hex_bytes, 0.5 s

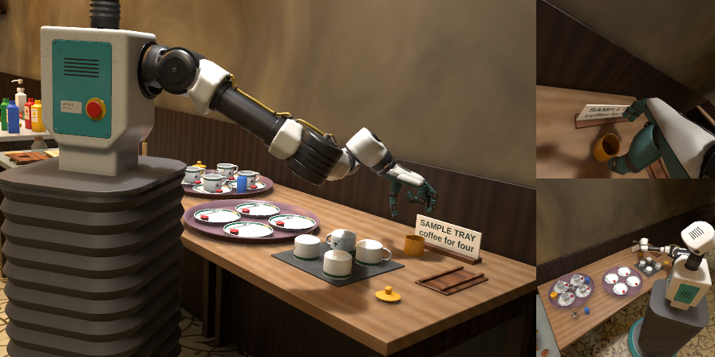R 401 402 1501, 20 98 1, 98 -20 -3, 74, tips 15 2 125, 24 91 126, 6 91 125, -10 40 66, -21 39 60. Base. Camera 1320, 1 22 98, 100 -5 0

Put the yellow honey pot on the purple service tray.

7A88189C18007D18783AD800800800800800800800800800800800800800800800800800800
